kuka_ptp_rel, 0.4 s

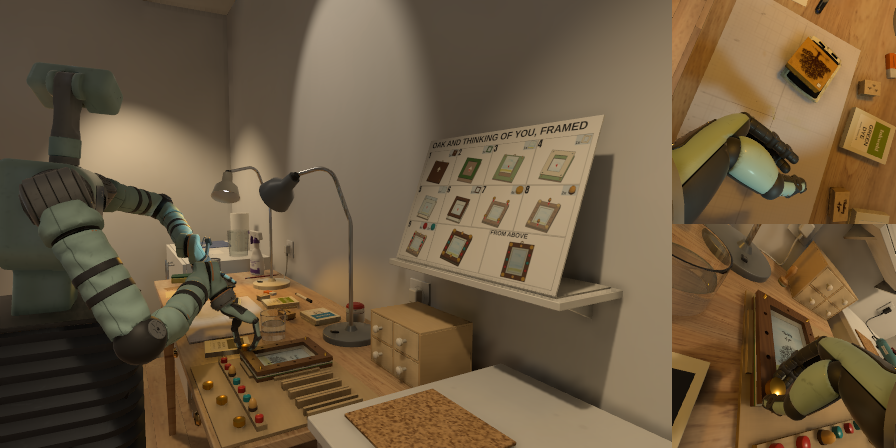R joints 27 23 -46 112 44 -136 135, 417 -132 47, 0 0 -100, 82 -57 0, 17, tips 13 22 105, 18 53 106, 4 51 105. L joints 62 67 -87 129 54 -88 -86, 447 242 112, 90 -15 -42, 33 -41 85, 13, tips 10 -16 105, 17 -43 105, 3 -42 105. Torso joints 269. Base. Camera 198 -1168 445, 41 91 -9, 91 -41 -1

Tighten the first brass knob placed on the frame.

R: PTP_REL {A1 3.39, A2 8.24, A3 -3.98, A4 5.21, A5 1.35, A6 11.02, A7 -10.90}
R: GRIP(26.6)
R: SET_thumb({thumb_x -0.1, thumb_y -5.9, thumb_z 0.3})
R: SET_index({index_x -0.1, index_y 6.3, index_z 0.1})
R: SET_middle({middle_x -0.1, middle_y 6.5, middle_z 0.2})
L: PTP_REL {A1 0.02, A2 -0.05, A3 0.00, A4 -0.03, A5 0.04, A6 -0.03, A7 0.01}
L: GRIP(13.2)
